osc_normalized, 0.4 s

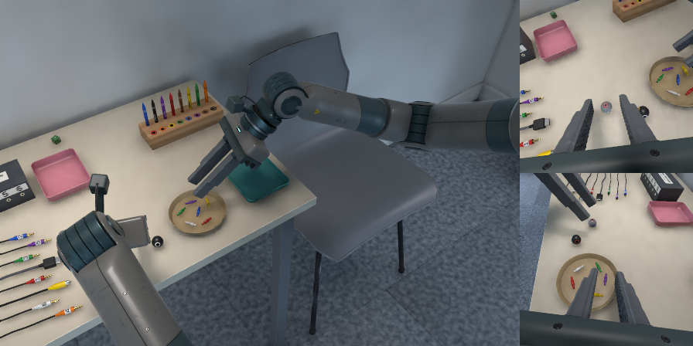R 684 -322 814, 62 38 -68, 52 -85 0, 30. L 796 -176 816, 28 -61 -74, -91 -42 0, 45. Camera 432 305 1519, 13 -69 -71, -98 -19 0

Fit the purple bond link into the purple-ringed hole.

[0.068, 0.036, -0.149, 0.006, -0.008, -0.030, 0.80, 0.046, -0.056, -0.237, 0.000, 0.000, 0.001, 0.41]
